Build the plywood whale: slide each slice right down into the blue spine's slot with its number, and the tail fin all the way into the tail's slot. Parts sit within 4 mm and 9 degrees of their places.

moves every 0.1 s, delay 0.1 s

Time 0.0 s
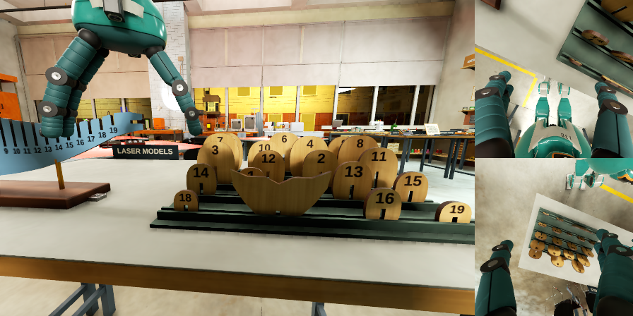C510 R560430299500600500405501468126t500425646i512574647m488574647e605409251 L466497306500600501595500532126t500575645i512426647m488426647e401450270 E481510

hold
R500496499e498495495 L500496500
R501488497501500500500e496484487 L500487499501500500500e502496499
R501479496e496474484 L500477499e503490497
R501473496502500501500e497470487 L500471499501500501500e505482494
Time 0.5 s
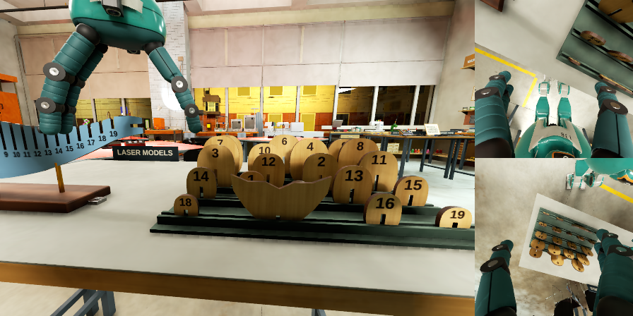C510 R561430298500600501405501467126t500425646i512574647m488574647e603407247 L466496305500600502595499532126t500575645i512426647m488426647e402452269 E481510

R501471498e497470490 L501470499501500501500e506478492
R501474499e497471493 L501475500e506478491
R500480500e498473495 L500481500e506480489
R499486503e499475497 L499487500e506483488
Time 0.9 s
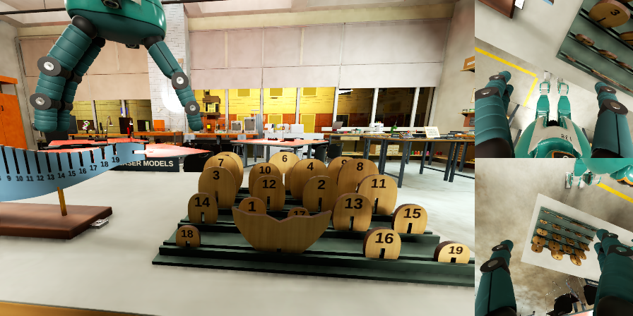C510 R562431296500600502405501468126t500425646i512574647m488574647e603407242 L467497304499600503595500532126t500575645i512426647m488426647e405454264 E481510

R498493506499500499500e498477499 L499494501499500499500e507488488
R498501507498500499500e497487504 L500504502498500499500
hold
hold
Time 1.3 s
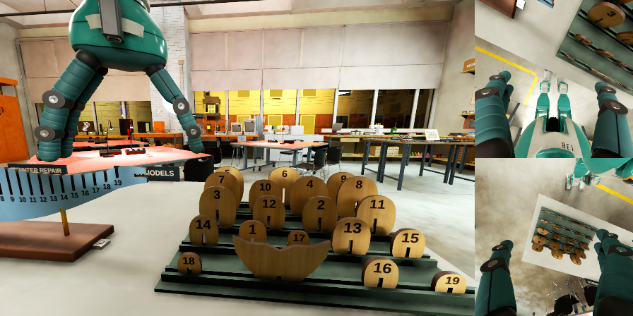C510 R561438297501600500405501467126t500425646i512574647m488574647e602408241 L467504304500600501595500532126t500575645i512426647m488426647e407459260 E481510

R500497499
hold
L500499499500500500500 E504501
E521504
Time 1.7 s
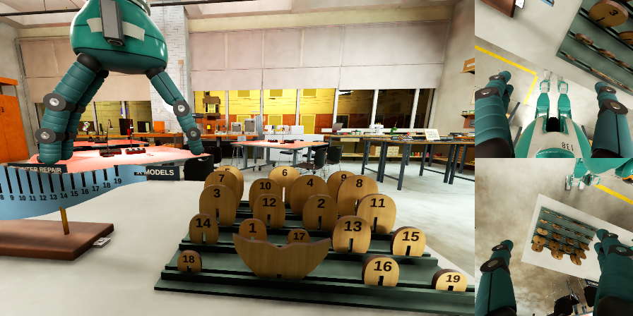C510 R561437297501600501405501467126t500425646i512574647m488574647e602408242 L467503304500600501595500532126t500575645i512426647m488426647e407459261 E481510

E550509
E584515
E614520
E634523
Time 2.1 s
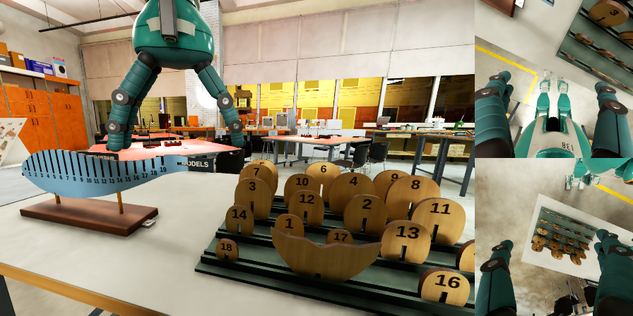C513 R579436276501600500400501496126t500425646i512574647m488574647e602407211 L491502309500600500600500503126t500575645i512426647m488426647e421458285 E498513

L500499500 E642524
E636524
E616520
E584515
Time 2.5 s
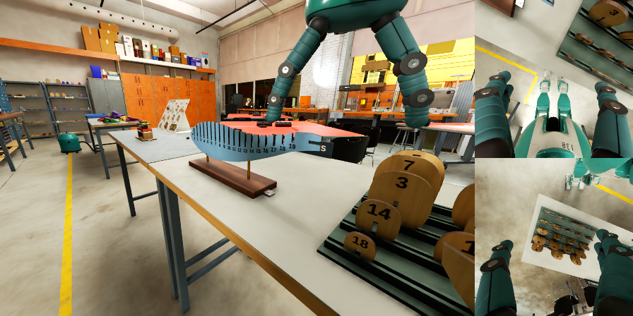C518 R593433223501600500415501552126t500425646i512574647m488574647e576405157 L537500300500600500585500447126t500575645i512426647m488426647e466456318 E532518

E548508
hold
hold
hold
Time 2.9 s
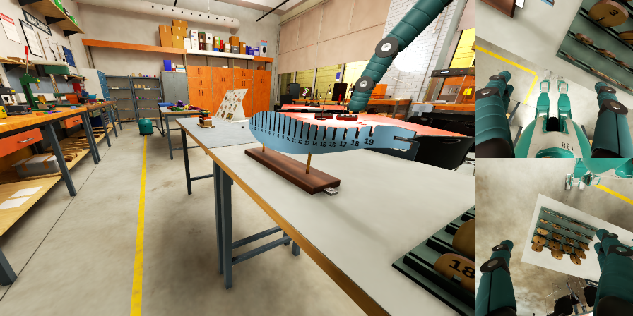C520 R591433208501600500424501565126t500425646i512574647m488574647e563404145 L549499293500600500575500434126t500575645i512426647m488426647e481455322 E541520

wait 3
B500500498
B502500491
B505500479
B509500465
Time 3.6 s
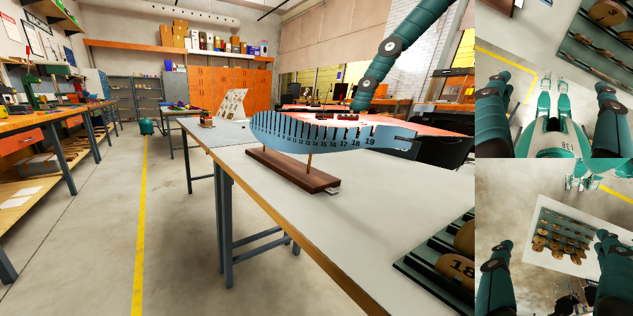C520 R591432208501600500424501565126t500425646i512574647m488574647e563404144 L549499292501600500575500434126t500575645i512426647m488426647e483455323 E541520

B512500453
B515500442
B517500434
B518500428
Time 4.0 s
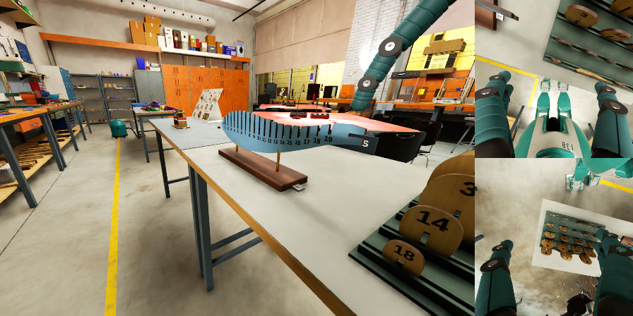C520 R591432208501600500424501565126t500425646i512574647m488574647e562404143 L549499292500600500575500434126t500575645i512426647m488426647e485455323 E541520

B518499425
B518499425
B518499426
B517500430
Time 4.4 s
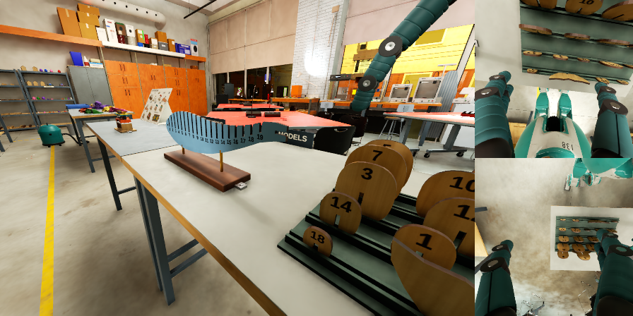C520 R591432208501600500424501565126t500425646i512574647m488574647e562404143 L549499292500600500575500434126t500575645i512426647m488426647e485455323 E541520

B516500438
B513500448
B510500459
B507500470
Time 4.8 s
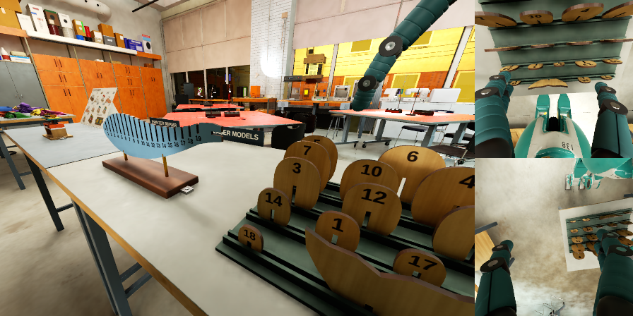C520 R591432208501600500424501565126t500425646i512574647m488574647e562404144 L549499292500600500575500434126t500575645i512426647m488426647e483455323 E541520

B504500484
hold
hold
hold
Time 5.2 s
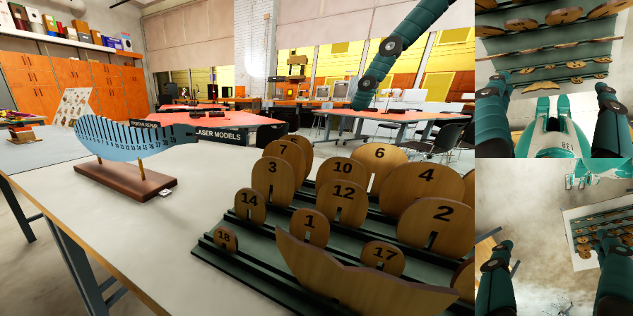C520 R591432208501600500424501565126t500425646i512574647m488574647e563404145 L549499292500600500575500434126t500575645i512426647m488426647e481455322 E541520

hold
hold
L498502501499497500500t500496500i500504500m500504500
L495505502499494500500t500488500i500512500m500512500
